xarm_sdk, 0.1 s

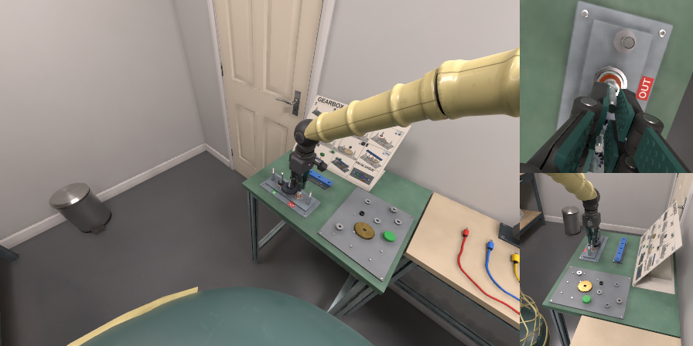R 622 267 81, 1 1 -100, -99 17 0, 8. Camera 115 52 640, 57 45 -69, 63 -78 0
arm.set_servo_cartesian([621.6, 266.6, 80.7, -179.8, 0.5, -99.8])
arm.set_gripper_position(63)

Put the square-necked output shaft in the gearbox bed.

arm.set_servo_cartesian([621.9, 266.6, 80.6, -179.8, 0.4, -99.8])
arm.set_gripper_position(368)
